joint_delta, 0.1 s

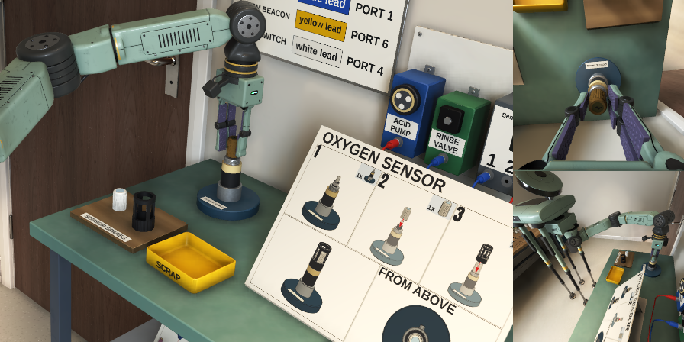R joints -37 102 80 72 81 103 147, 826 1 139, 0 0 -100, 8 100 0, 32. Torso joints 619. Base. Camera -187 -857 688, 72 56 -41, 65 -75 11

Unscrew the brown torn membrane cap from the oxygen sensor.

R500500500500500500500468
